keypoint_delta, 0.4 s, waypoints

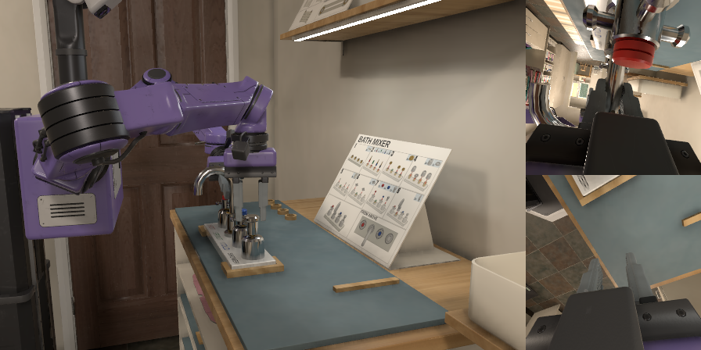R -25 226 860, 0 100 0, 100 0 3, 34. L -79 249 1165, 24 51 -83, 96 0 28, 21. Base. Camera 395, 0 17 98, 100 1 0

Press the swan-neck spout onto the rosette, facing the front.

L499514500481498495521498506 B500500500
